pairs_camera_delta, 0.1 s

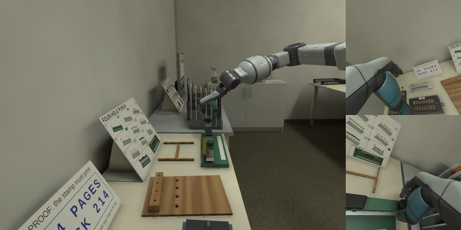R 200 21 1252, 5 96 28, -86 -10 51, 37, tips 21 29 153, 34 86 154, 9 86 155. L 106 -216 358, 5 96 26, 98 -10 18, 119, tips 22 14 152, 30 -130 154, 6 -130 154. Camera 479, -4 -96 -26

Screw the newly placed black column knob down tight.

R: position x=+0 y=-1 z=+1 rotation rx=-1.5 ry=-18.1 rz=-4.3 thumb thumb_x=+0 thumb_y=+0 thumb_z=+0 middle middle_x=+0 middle_y=+0 middle_z=+0 | L: position x=+0 y=-1 z=+0 rotation rx=-0.1 ry=+0.0 rz=+0.0
